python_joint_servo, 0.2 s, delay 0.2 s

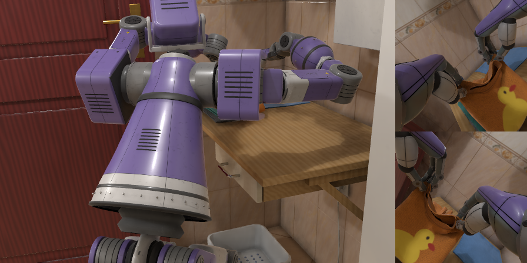R joints 112 55 -60 98 99 -48 -16, 616 -133 949, 26 33 -91, 56 71 42, 0, tips 16 43 122, 20 58 126, 3 57 125, -12 51 122. L joints 148 13 -99 115 49 -98 108, 550 -39 958, 41 6 -91, -90 -12 -42, 0, tips 17 -44 121, 21 -59 125, 4 -56 124, -13 -53 122. Torso joints 262. Base. Camera -925 -355 1268, 91 27 -33, 27 -96 -5
right.servo_j([1.954, 0.965, -1.053, 1.712, 1.722, -0.843, -0.272])
right.gripper.move(0.000)
right.move_thumb(0.016, 0.043, 0.122)
right.move_index(0.020, 0.058, 0.126)
right.move_middle(0.003, 0.057, 0.125)
right.move_ring(-0.012, 0.051, 0.122)
left.servo_j([2.589, 0.235, -1.727, 2.004, 0.858, -1.702, 1.881])
left.gripper.move(0.000)
left.move_thumb(0.017, -0.044, 0.121)
left.move_index(0.021, -0.059, 0.125)
left.move_middle(0.004, -0.056, 0.124)
left.move_ring(-0.013, -0.053, 0.122)
torso.move(0.262)
base.move(0.000, 0.000, 0.000)

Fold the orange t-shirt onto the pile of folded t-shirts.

right.servo_j([1.962, 0.950, -1.059, 1.705, 1.697, -0.843, -0.247])
right.move_thumb(0.017, 0.058, 0.116)
right.move_index(0.020, 0.043, 0.120)
right.move_middle(0.004, 0.051, 0.122)
left.servo_j([2.588, 0.244, -1.727, 1.992, 0.859, -1.698, 1.871])
left.move_thumb(0.017, -0.058, 0.116)
left.move_index(0.021, -0.046, 0.120)
left.move_middle(0.004, -0.053, 0.122)
left.move_ring(-0.013, -0.054, 0.122)
